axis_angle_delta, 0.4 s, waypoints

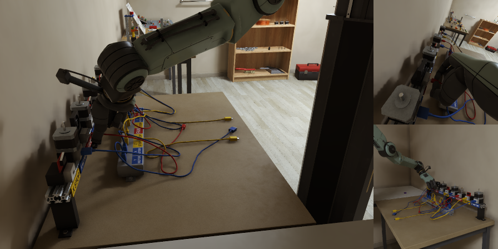R 727 -92 99, 32 -18 -93, -44 -90 2, 0, tips 22 43 128, 25 68 131, 8 54 76, -14 51 67. Base. Camera 835 571 434, -42 -80 -43, -88 47 -1

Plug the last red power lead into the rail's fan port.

position: 0.4 -0.2 -0.1; thumb: 0.5 1.9 -1.0; index: 0.4 -2.0 -1.4; middle: 0.0 -0.1 0.1; ring: 0.0 0.0 0.0
base: 0.0 0.0 0.0
